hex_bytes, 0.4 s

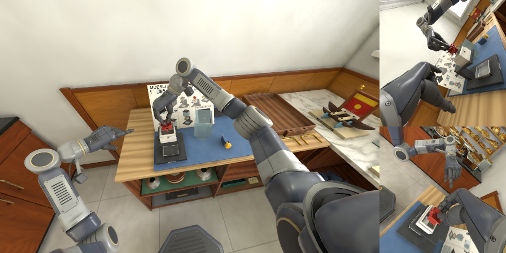R -110 391 418, 1 100 -7, -94 -2 -33, 0, tips 15 40 125, 23 54 125, 6 51 126, -10 42 56, -22 42 51. L -296 443 355, 22 76 61, -70 56 -45, 69, tips 15 10 124, 15 -103 125, 6 -44 74, -10 -40 66, -21 -39 59. Base. Camera 653, 0 71 70, 100 0 0

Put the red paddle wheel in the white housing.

7E380891C8027D17CEFFF7F0800800800800800800800800800800800800800800800800800800800800492800800800800800800800800800800800800800800800800800800
